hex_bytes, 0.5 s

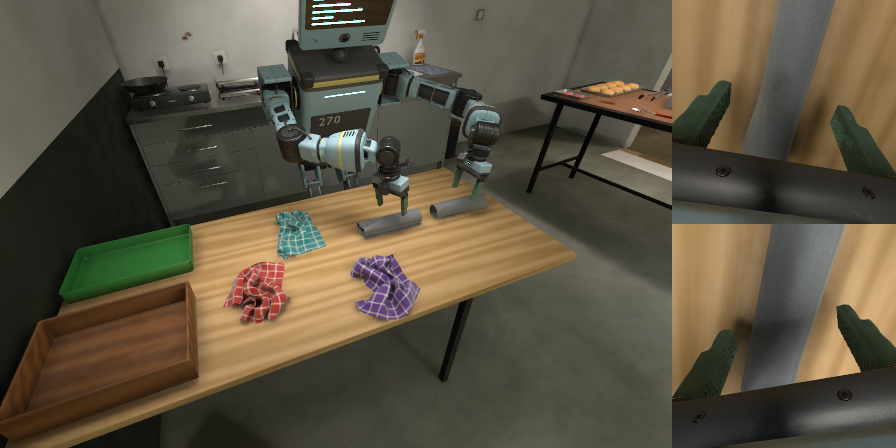R 166 599 912, 12 99 7, 72 -4 -70, 88. L 436 596 999, -15 99 -5, -35 0 94, 88. Base. Camera 681, -2 59 81, 100 4 0

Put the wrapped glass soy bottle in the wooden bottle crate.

7B9827808797884C2D33F7EE7F18537EB8887FD33D800800800
